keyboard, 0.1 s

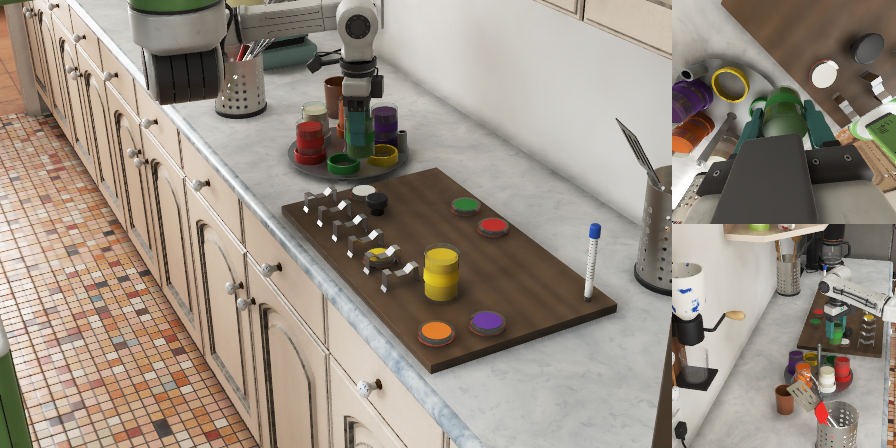R 21 809 1801, 0 100 0, -16 0 -99, 56. Base. Camera 1824, -2 49 87, 100 3 0

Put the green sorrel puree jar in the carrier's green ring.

> a9 f4 w15 x10
